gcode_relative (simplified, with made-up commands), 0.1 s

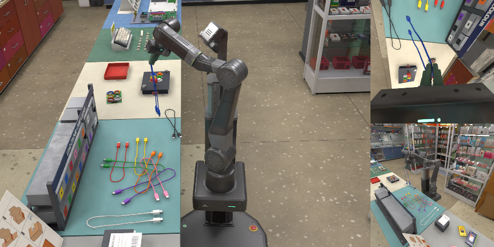R -189 -335 415, -25 -46 -85, 45 -83 32, 3. Base. Camera 1596 -13 1228, -83 -8 -54, -8 100 -3

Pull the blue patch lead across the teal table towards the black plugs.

G91 G1 X1.9 Y-21.9 Z-2.8 A0.2 B-0.4 C1.0 S0.0
